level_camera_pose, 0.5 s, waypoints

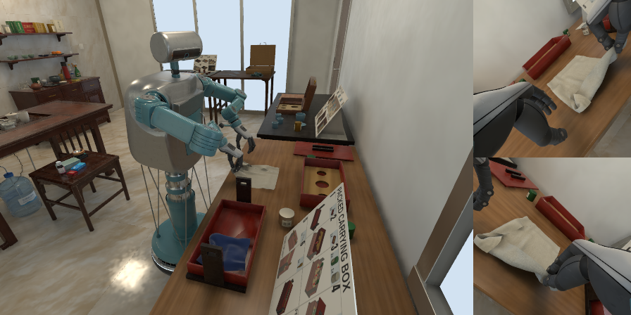R -20 591 1002, 0 100 1, 95 0 -30, 0, tips 13 39 125, 20 47 124, 3 46 125. L 28 592 1204, -4 100 -7, -89 0 45, 42, tips 15 -19 124, 21 -75 126, 4 -75 125. Base. Camera 664, -1 47 88, 100 3 0
R495648501500600501595500470000t500500500i500500500m500500500 L507648551496600493411500545042t500500500i500500500m500500500 B500500500

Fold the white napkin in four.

R507626501499600500594501465000t504524490i499488494m502494497 L530635557481586452407500537042
